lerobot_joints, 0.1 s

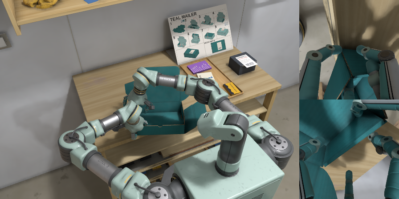R joints 91 -2 -82 56 -123 97 123, 619 97 79, 14 23 -96, 8 97 24, 107, tips 0 -61 146, 55 29 147, -53 30 147. L joints 94 36 -99 110 -131 82 83, 545 117 30, 34 -14 -93, 84 48 24, 35, tips 0 26 147, 22 -13 147, -22 -13 147. Torso joints 307. Base. Camera -318 356 1061, 69 -26 -68, -39 -92 -5
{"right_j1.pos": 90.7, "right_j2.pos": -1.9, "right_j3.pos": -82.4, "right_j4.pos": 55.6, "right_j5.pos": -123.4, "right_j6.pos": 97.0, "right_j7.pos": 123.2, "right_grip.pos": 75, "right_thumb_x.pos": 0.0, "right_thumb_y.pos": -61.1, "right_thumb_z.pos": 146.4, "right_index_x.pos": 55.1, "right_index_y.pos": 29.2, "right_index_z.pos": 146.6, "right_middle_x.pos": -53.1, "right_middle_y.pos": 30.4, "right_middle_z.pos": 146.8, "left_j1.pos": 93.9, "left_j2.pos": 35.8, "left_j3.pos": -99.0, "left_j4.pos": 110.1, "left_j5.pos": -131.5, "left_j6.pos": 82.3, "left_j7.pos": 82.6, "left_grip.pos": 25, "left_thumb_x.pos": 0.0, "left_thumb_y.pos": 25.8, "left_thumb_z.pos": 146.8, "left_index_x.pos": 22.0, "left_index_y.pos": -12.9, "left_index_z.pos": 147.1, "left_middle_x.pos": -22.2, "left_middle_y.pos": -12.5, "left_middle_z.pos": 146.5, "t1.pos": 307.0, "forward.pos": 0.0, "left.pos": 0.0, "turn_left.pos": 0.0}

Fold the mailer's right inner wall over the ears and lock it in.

{"right_j1.pos": 95.0, "right_j2.pos": 4.1, "right_j3.pos": -81.8, "right_j4.pos": 63.7, "right_j5.pos": -122.6, "right_j6.pos": 101.1, "right_j7.pos": 125.2, "right_grip.pos": 64, "right_thumb_x.pos": 0.0, "right_thumb_y.pos": -61.2, "right_thumb_z.pos": 146.4, "right_index_x.pos": 31.5, "right_index_y.pos": 25.3, "right_index_z.pos": 146.2, "right_middle_x.pos": -52.9, "right_middle_y.pos": 30.5, "right_middle_z.pos": 146.9, "left_j1.pos": 94.0, "left_j2.pos": 35.9, "left_j3.pos": -99.2, "left_j4.pos": 111.4, "left_j5.pos": -132.6, "left_j6.pos": 82.8, "left_j7.pos": 84.2, "left_grip.pos": 21, "left_thumb_x.pos": 0.0, "left_thumb_y.pos": 17.9, "left_thumb_z.pos": 144.5, "left_index_x.pos": 21.7, "left_index_y.pos": -12.6, "left_index_z.pos": 147.0, "left_middle_x.pos": -22.6, "left_middle_y.pos": -12.5, "left_middle_z.pos": 147.1, "t1.pos": 307.1, "forward.pos": 0.0, "left.pos": 0.1, "turn_left.pos": 0.0}
